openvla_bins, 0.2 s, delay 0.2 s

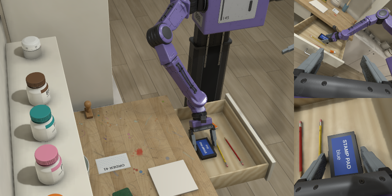R 260 215 1844, 17 98 8, -96 19 -23, 87. L 618 -157 1754, -90 42 11, -36 -86 35, 94. Camera 1390, 1 -75 -66

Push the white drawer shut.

132 109 113 129 127 130 227 128 128 128 128 128 128 255
